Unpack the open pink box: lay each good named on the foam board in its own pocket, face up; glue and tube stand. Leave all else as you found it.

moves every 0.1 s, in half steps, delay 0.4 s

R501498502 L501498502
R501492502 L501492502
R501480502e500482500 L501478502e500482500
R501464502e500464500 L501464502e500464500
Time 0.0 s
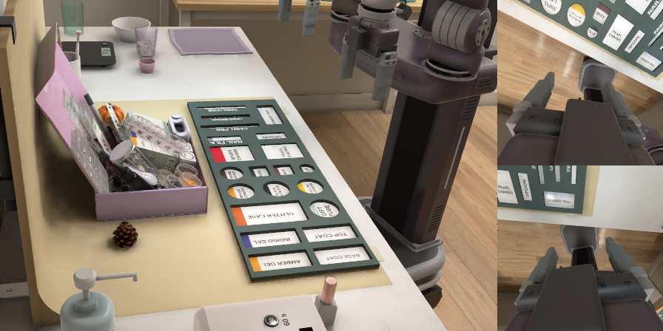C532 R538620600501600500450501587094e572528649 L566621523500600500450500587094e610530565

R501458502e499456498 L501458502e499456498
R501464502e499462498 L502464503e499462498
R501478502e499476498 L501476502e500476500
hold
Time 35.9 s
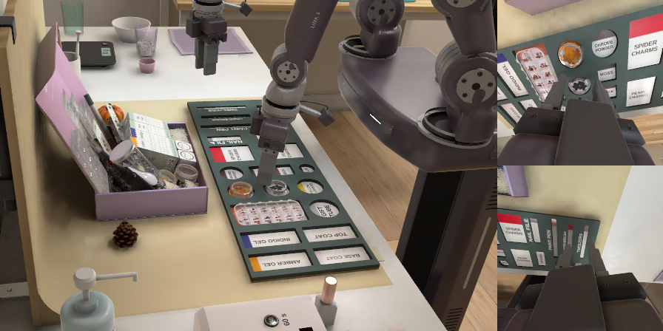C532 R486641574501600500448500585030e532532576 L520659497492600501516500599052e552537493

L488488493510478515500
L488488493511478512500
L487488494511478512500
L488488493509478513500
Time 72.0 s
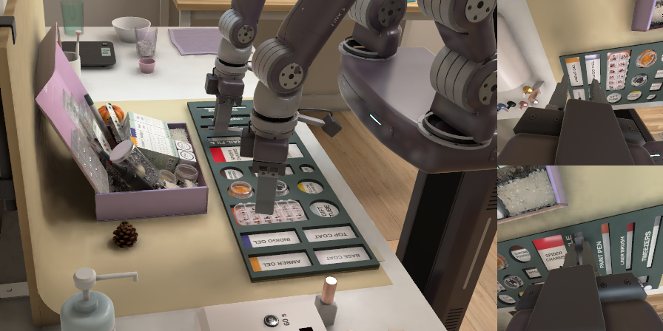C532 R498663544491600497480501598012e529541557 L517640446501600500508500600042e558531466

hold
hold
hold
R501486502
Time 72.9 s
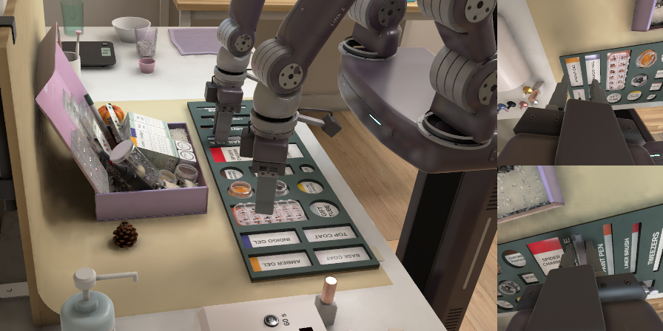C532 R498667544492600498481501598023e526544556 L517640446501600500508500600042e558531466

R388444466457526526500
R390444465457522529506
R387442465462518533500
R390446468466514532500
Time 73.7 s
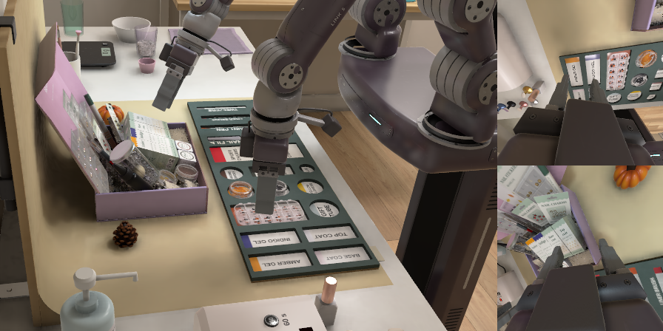C532 R463645532460584463503541591070e532546566 L517640446501600500508500600042e558531466

R502498499
hold
hold
hold
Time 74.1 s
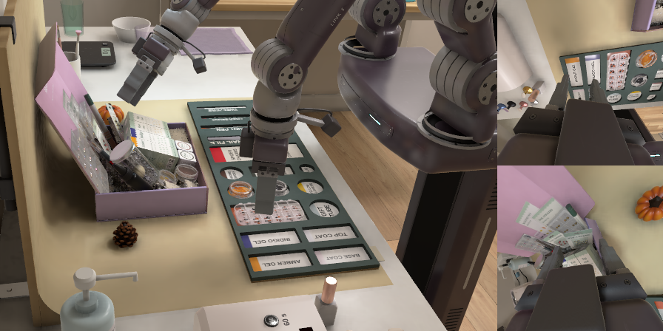C532 R449641527451575456502551586070e529553566 L517640446501600500508500600042e558531466

hold
R498504497499508510500
R494510492501512519500
R489520488502510518500
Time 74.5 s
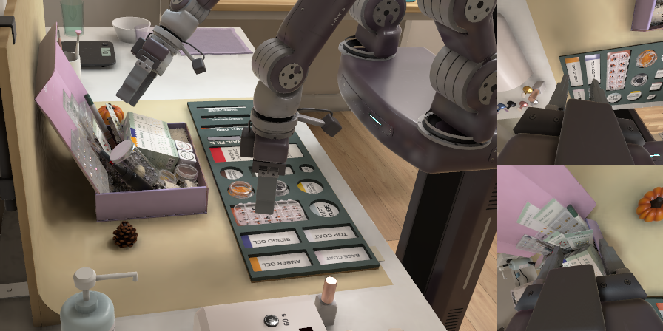C532 R448641527450575456502552586070e529554566 L517640446501600500508500600042e558531466

R484524487502508513500
R481524489
R483520490499502503500
R491510494
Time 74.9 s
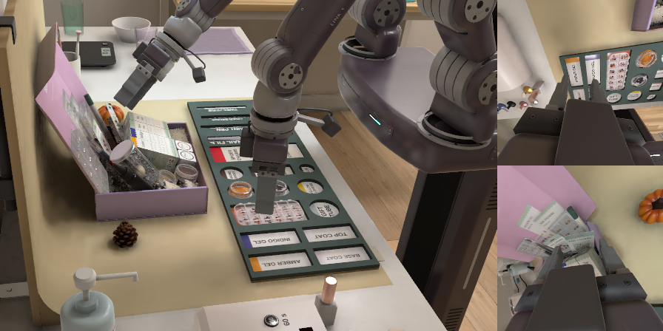C532 R447643526442570459502552586070e532558565 L517640446501600500508500600042e558531466

hold
hold
R503498501500500500497
hold
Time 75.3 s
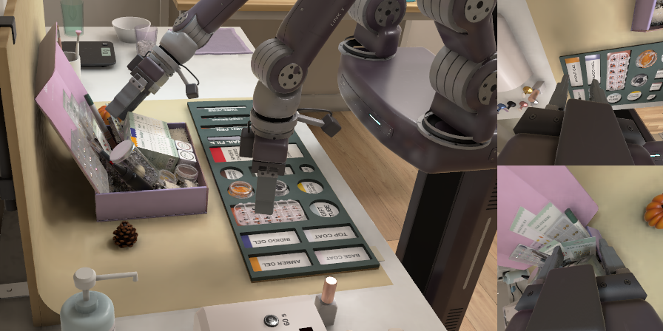C532 R444648523438568461502551586070e532566563 L517640446501600500508500600042e558531466

R500498500500500500497
hold
R501498502498500501497
hold
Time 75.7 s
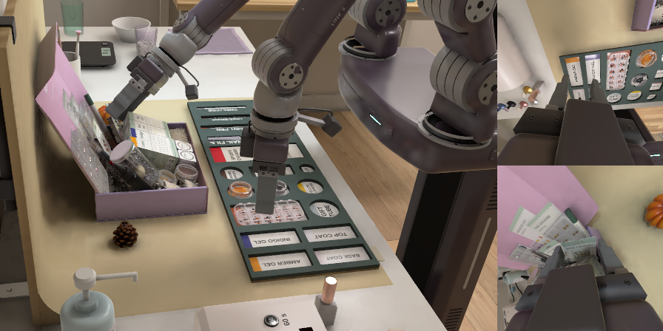C532 R444648523438568461503551586067e532567563 L517640446501600500508500600042e558531466

R503498501500500500497
hold
hold
hold
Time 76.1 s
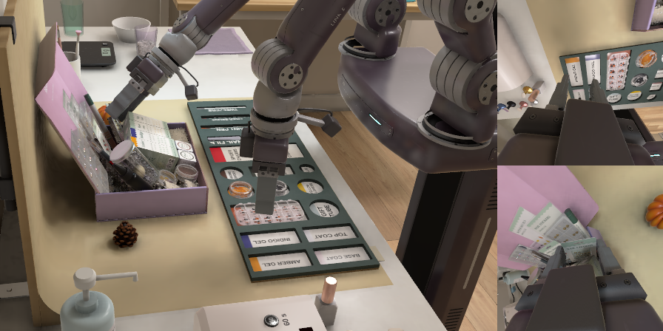C532 R443648523438568461502552586061e532567563 L517640446501600500508500600042e558531466

R488476515
R474454529
R467440537
R474440537
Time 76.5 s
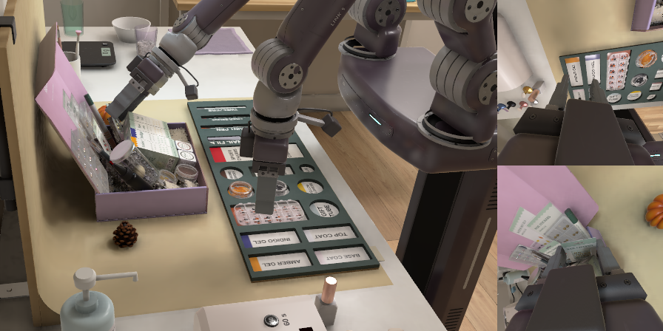C532 R443648523438568461503552586060e532567563 L517640446501600500508500600042e558531466

R508438530501498494500
R553442518501494490500
R593450505503490486500
R617464499505488479500
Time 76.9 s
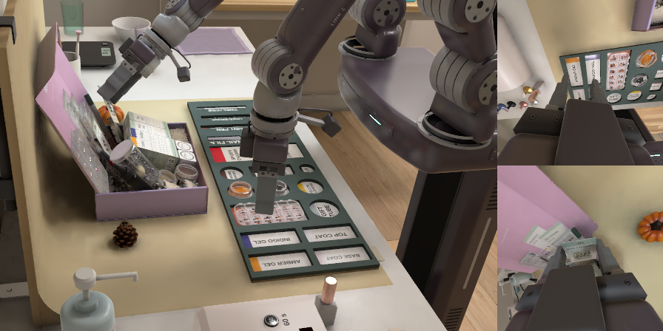C532 R439641528438568461502552586060e529560565 L517640446501600500508500600042e558531466

R629476498507486474500
R632488496509484470500
R633498497512482468500
R633504497514482467500
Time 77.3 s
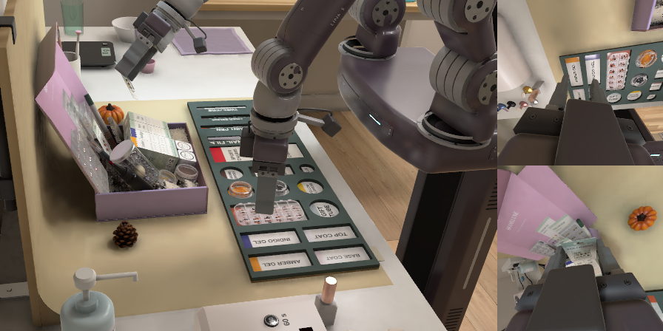C532 R450628532445573459502550586060e534546568 L517640446501600500508500600042e558531466

R634510499517480467500
R633516500521478467500
R628536501526476463500
R620558504531474460500
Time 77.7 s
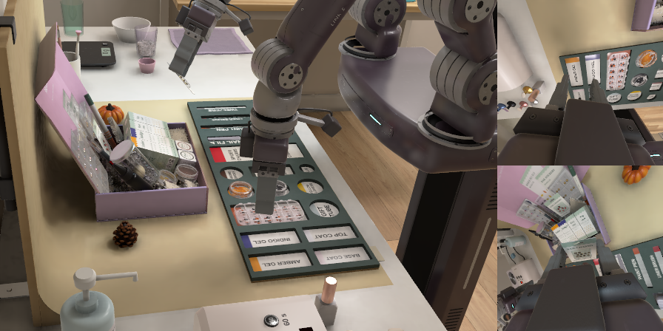C532 R477625532466585459502544590060e546532569 L517640446501600500508500600042e558531466

R608580507536474457500
R595592509539472457500
R586596510539472462500
R576590509534474468500
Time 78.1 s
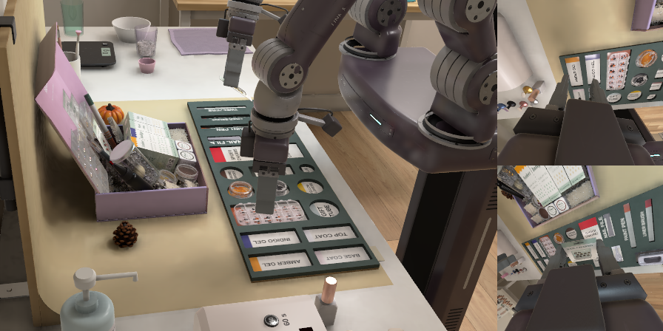C532 R504631532493595471496529596060e553525568 L517640446501600500508500600042e558531466

R557576505520482479500
R536560503508492490500
R516532502
hold
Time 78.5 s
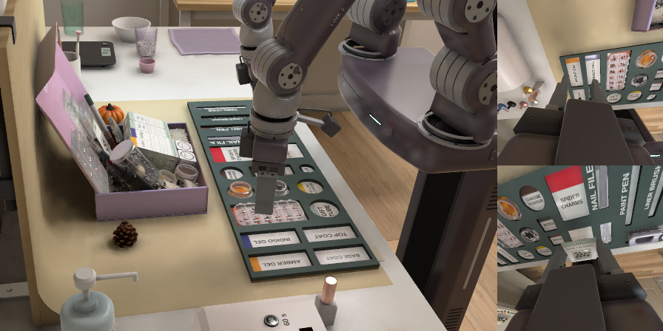C532 R521648534521598497484507598060e541533556 L517640446501600500508500600042e558531466

hold
hold
R500512500
R500524500498502501500
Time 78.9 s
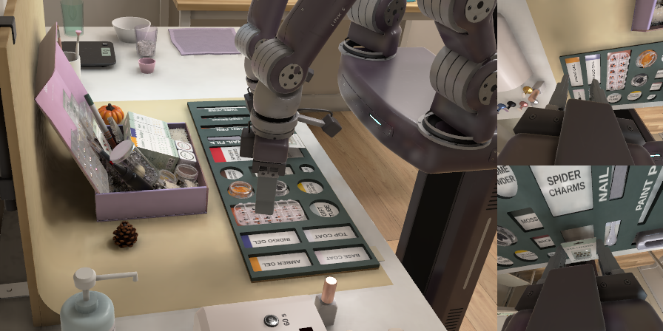C532 R529661534530595508476499597060e535543547 L517640446501600500508500600042e558531466

R501526502
R501520502498500501511
R501510502
hold
hold
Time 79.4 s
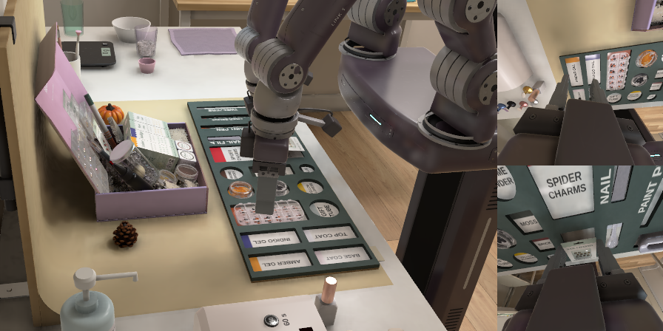C532 R529662534530595508476500597060e534545546 L517640446501600500508500600042e558531466

R498488501 L487498523498510504500
R492474503 L469498550497522507509
R476460518498496504500 L452498576496532508500
R458454538496490508500 L442498589495538511517
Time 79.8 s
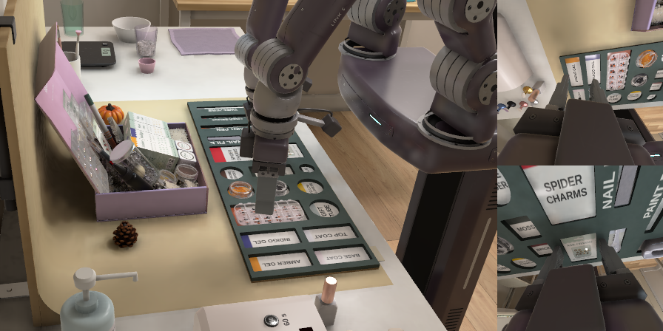C532 R529666534530595507476500597071e533547546 L517640446501600500508500600042e558531466

R440454557493486512500 L436498598494546513500
R428460572494484516500 L435498601493550514511
R424464580493480519500 L436498598492552513500
R424464580493478519500 L438498597490554514511
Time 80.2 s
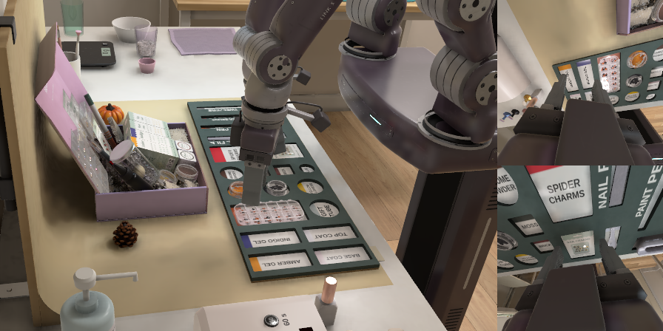C532 R527661535528596507475501597071e534543548 L511640455497600498521503598051e556531471

R423464578495480521500 L438498594490556514500
R423462578496480519500 L437498593487556513508
R424464577498484516500 L436498596487554513500
R429466574499486513500 L434498599489550512504
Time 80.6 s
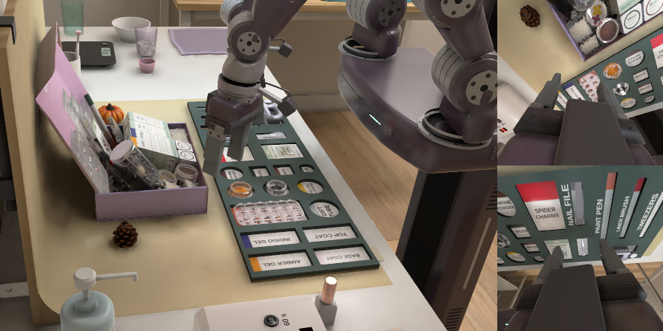C532 R512653549518598503464503593071e535536560 L497640475488599494553511584071e551533482

R445472561498490508500 L434498602489544509500
R461478543499494506500 L435498601489536509500
R478488522 L438498597491528508500
L442500589494522506500
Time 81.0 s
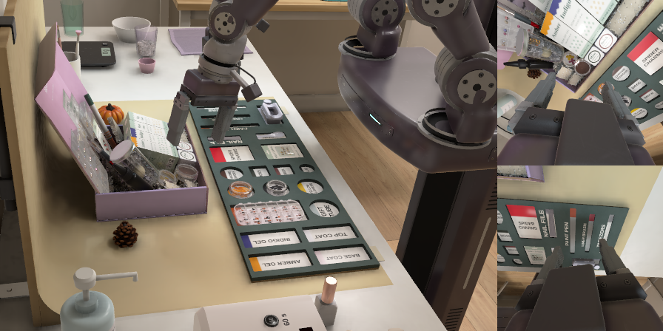C532 R496645565505600500452502587071e535533571 L484640495477597492579524556090e547537493

L452512566496516505500
L466522539498510504500
L482518517
hold
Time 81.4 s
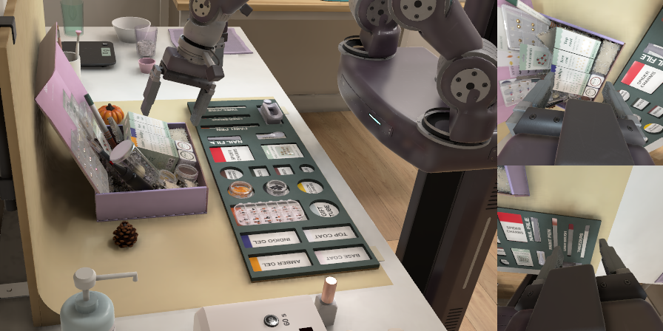C532 R487641574501600499447502585071e534533576 L470640516469595491590532531094e541545505

hold
hold
hold
hold
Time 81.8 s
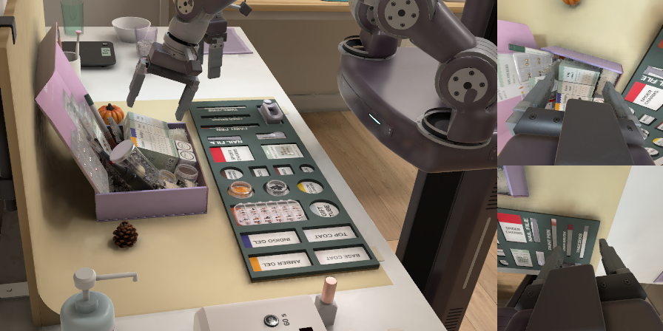C532 R486641574501600499447501585071e534533576 L462644525467594491591534523094e537554510

R503498498 L502498496
hold
hold
hold
L501502497509504503500
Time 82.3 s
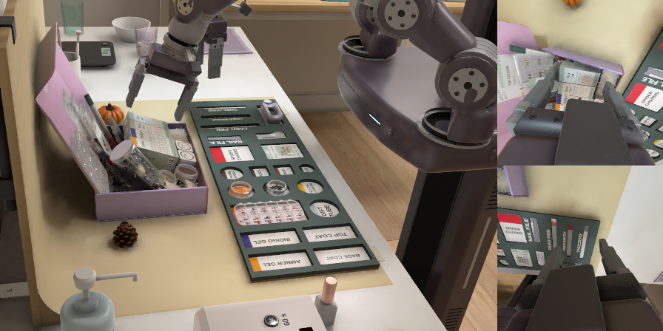C532 R486641574501600499447501585071e534533576 L462644526467594492591534523094e537554510

L498510497518506505500
R502498496 L492520496518506505500
L489526498512504504500
R502498499 L489526498507502503500
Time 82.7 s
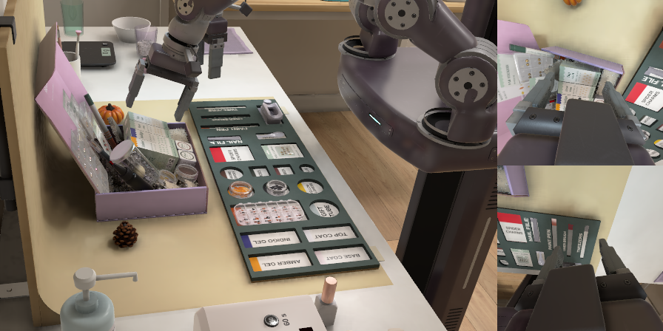C532 R487641574501600499447501585071e534533576 L462644525466594493591534523094e537554510

L493522500
L497512499
L502504499
hold
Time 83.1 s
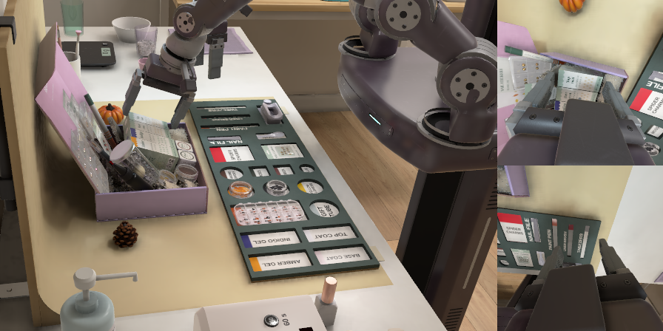C532 R487641574501600499447501585071e534533576 L459648525464593504591535523094e535554507

L502498499500500500497
hold
L502498499501500502497
hold
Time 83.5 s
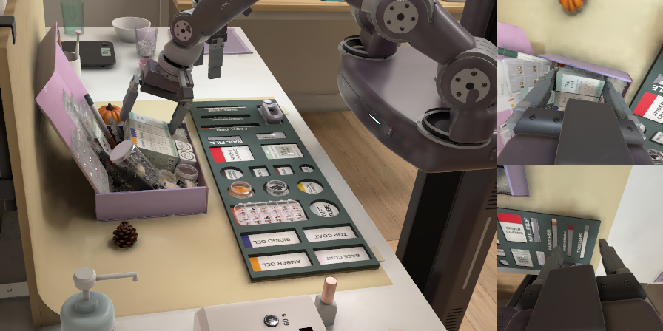C532 R487641574501600499447501585071e534533576 L458651525463593504591535523094e534557507

L504498499500500500497
hold
L502498499500500500497
hold
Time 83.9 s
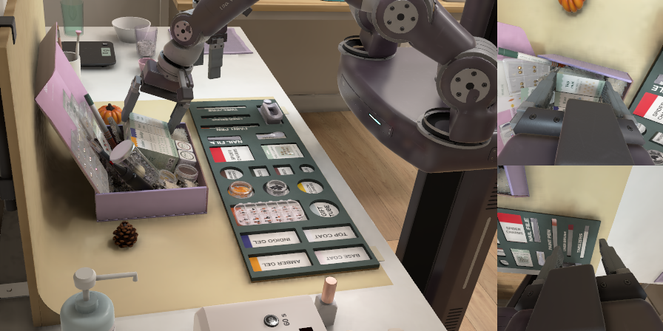C532 R487641574501600499447501585071e534533576 L458651525463593505591535523088e534557507

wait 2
L502478499
L502456499
L502440499
L507438496
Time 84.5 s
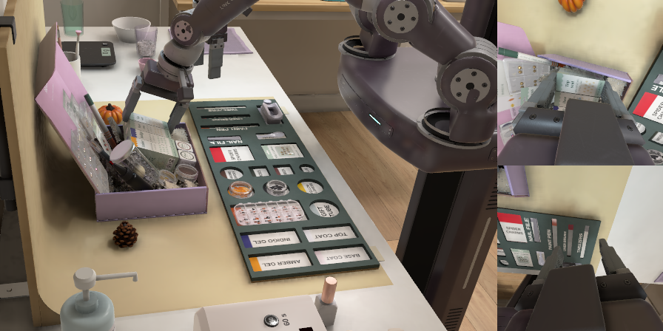C532 R487641574501600499447501585071e534533576 L458651525463593505591535523084e534557507

L533452478502500496500
L565474457502500492500
L590496437502500489500
L605510430502500489500
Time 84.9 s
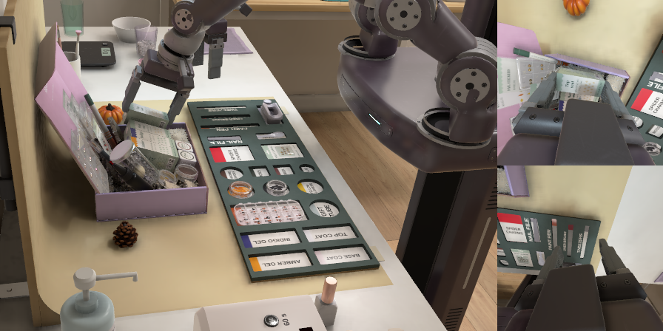C532 R486641574501600499447501585071e534533576 L458645525463593505591535523084e536553506

L610518426504500488500
L611520425503500486500
L611520425503500483500
L611520425503500483500
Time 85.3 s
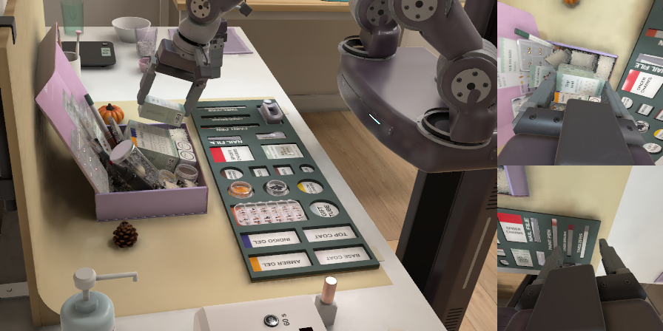C532 R487641574501600499447501585071e534533576 L470638517467594506592531523084e543542501

L611520425503500483500
L611520425502500482500
L611522425502500482500e520488455
L610522426502500484500e520488455
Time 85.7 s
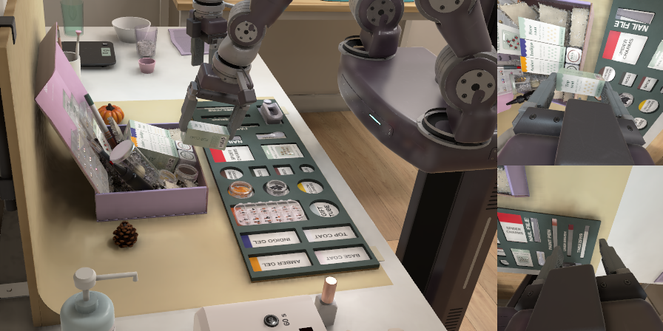C532 R487641574501600499447501585071e534533576 L490641504474596508594524524084e551533492

L611520425501500487500e525492452
L612520427501500490500e527498451
L609520429502498492500
L602522434500498493500
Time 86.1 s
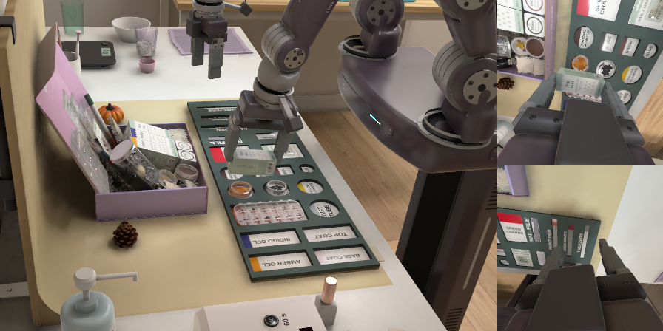C532 R487641574501600499447501585071e534533576 L512646489485598511596512524084e558530483

L579528449498500494500
L554532466
L528522484499500496500
hold
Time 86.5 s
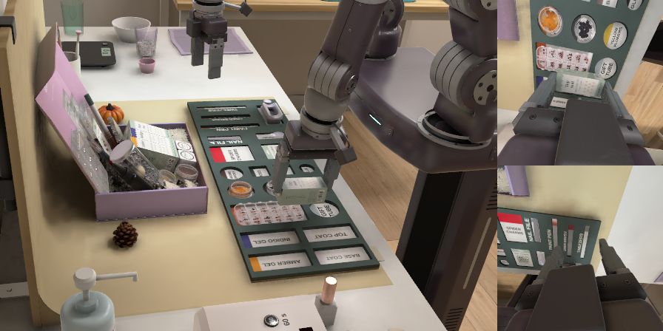C532 R487641574501600499447501585071e534533576 L537650472492599514597504525084e564529473

L504502499499500498500
hold
hold
L503512501
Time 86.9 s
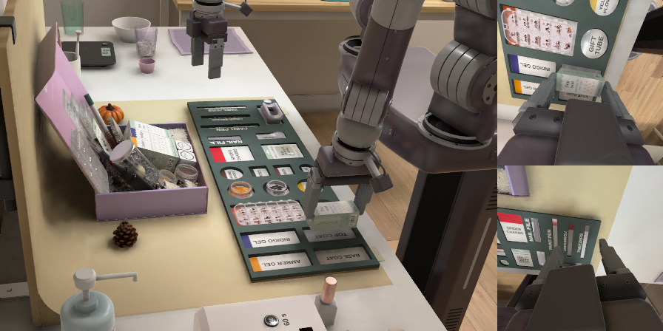C532 R487641574501600499447501585071e534533576 L549655465495599514597502525084e567532466

L503526501498502501500
L501528502
L503522501500500500509
hold
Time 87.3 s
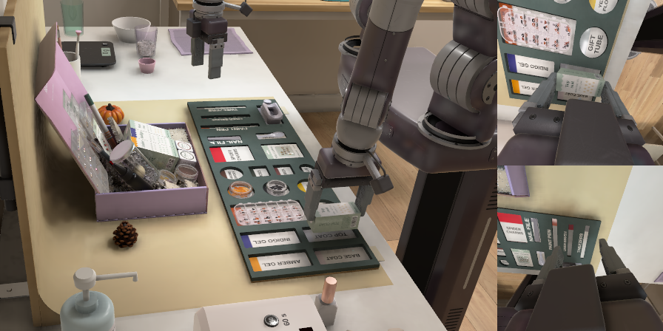C532 R487641574501600499447501585071e534533576 L550656465496599514597501525084e567532466

L502502499
hold
hold
hold
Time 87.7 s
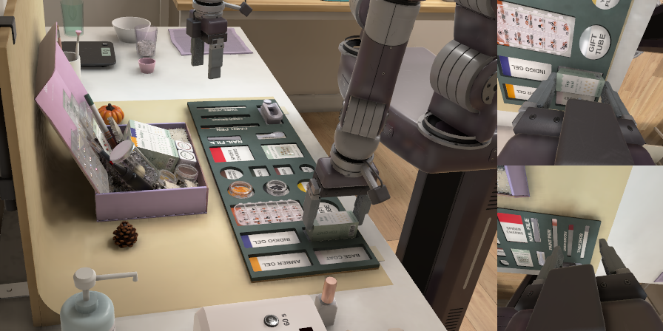C532 R487641574501600499447501585071e534533576 L550662465496599513597501524093e565537465

hold
hold
L501498502
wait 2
L501500502
hold
R501498497 L500496500
R490498478501504502500 L502482499
R478496452499508503500 L499468496500496500500
R464494428498512504500 L484456487499478498500
R453492409497516507500 L466452477497460495500
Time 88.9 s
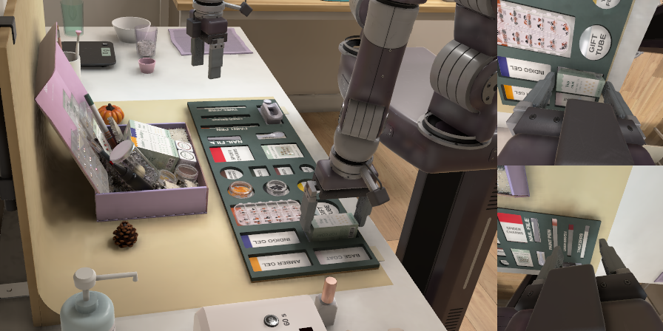C532 R487641574501600499447501585071e534533576 L549662465496599513597501524093e565538465

R446492399495520511500 L453460474496446493500
R444492395492522517500 L449472474496440493500
R443490394488522525500 L452478475496438493500
R442488392485522532500 L454478475494436494500
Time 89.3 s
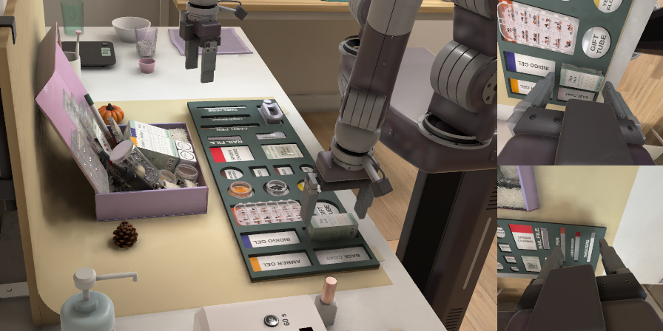C532 R482641565499600499452500588071e532535572 L548656464495599512595501530093e566532465

R439488394482520538500 L456478477494436494500
R438488400481518547500 L454478478494438494500
R441486409480514552500 L450478476494438494500
R449484416478510553500 L445474472495440496500
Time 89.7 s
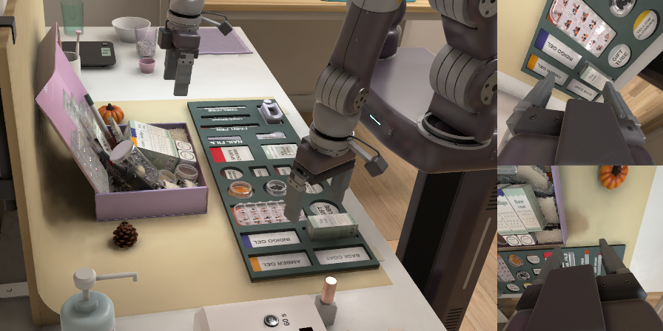C532 R471639543488599496465500594071e529538562 L538650458496600508575498566093e563528466

R456484424477506549500 L445474472494448499500
R462486432481502547500 L449476474494458499500
R464492447485502539500 L464482483497474499500
R464502461488502529500e518588498 L484490494e493504497
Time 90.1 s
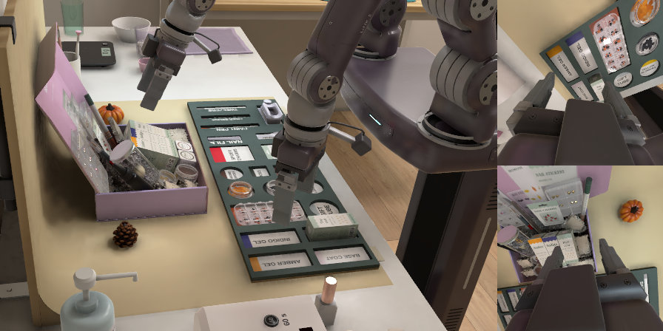C532 R458638522458590488478502598071e530541553 L528645452499600502538498593093e561528467

R472506476492500520500e504560495 L496496501498498501500e498500501
R487502492e500528500 L501500502
Re501510502 L501498502500500500500
hold
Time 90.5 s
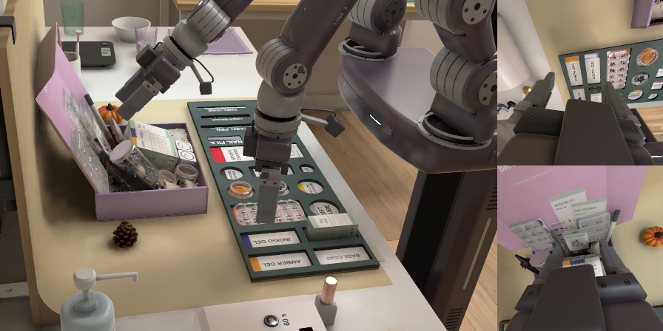C532 R449636508432570480480509598071e537557551 L518640447500600499508501600093e558530466

L503498501
hold
hold
hold
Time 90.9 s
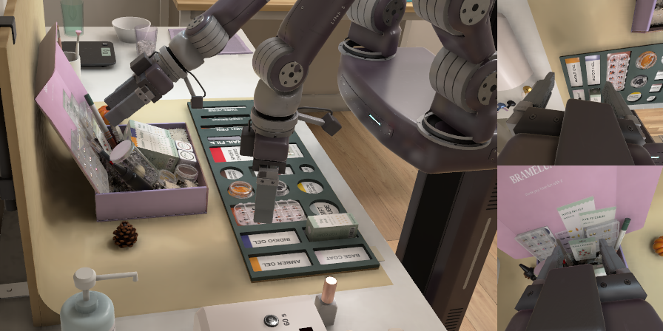C532 R445637505426564478479510597071e538565551 L517640447500600499507501600093e558530466

R501498504
hold
hold
R501502502
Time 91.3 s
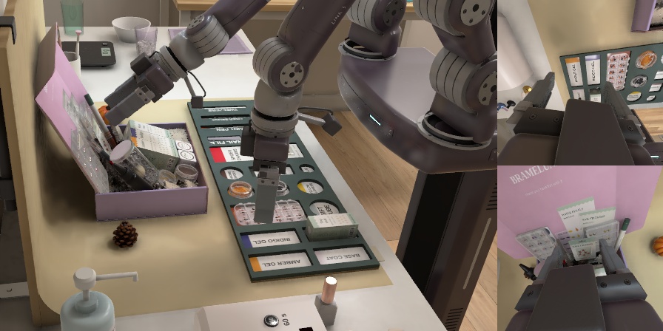C532 R445637505426564477479510597071e538565551 L517640446500600499507501600093e558530466

R487518499501502497500
R472532495
R466536492
R471528493
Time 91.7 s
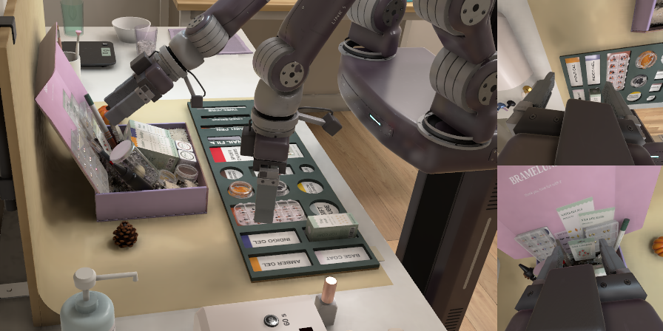C532 R445637505426564477479510597071e538565551 L517640447500600499507501600093e558530466

R483514497500500500500
hold
hold
R503496501500500500497
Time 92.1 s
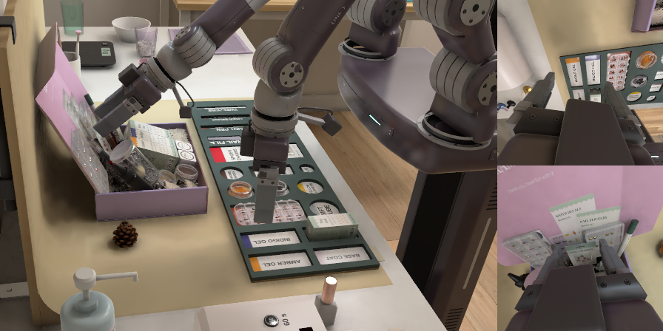C532 R439644503427565479480510598071e533569549 L517640446500600499507501600093e558530466

R503498501500500500496
R501498502
R501498502498500501497
hold
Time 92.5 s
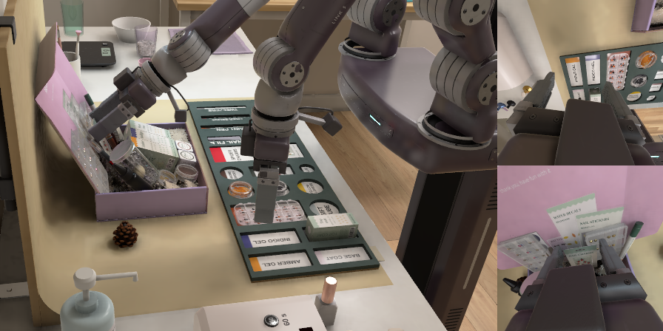C532 R438645503427565479480510598071e530571548 L517640447500600499507501600093e558530466

R501498502500500500497
hold
R501498502500500500497
hold
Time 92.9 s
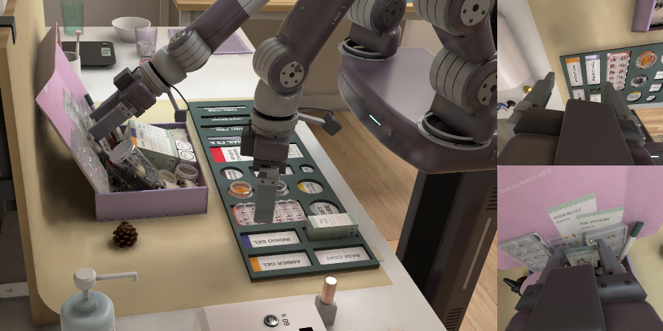C532 R438645503427565478480510597064e530571548 L517640446500600499507501600093e558530466

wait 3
R493478500
R484458501
R478444503
R480442506502500499500
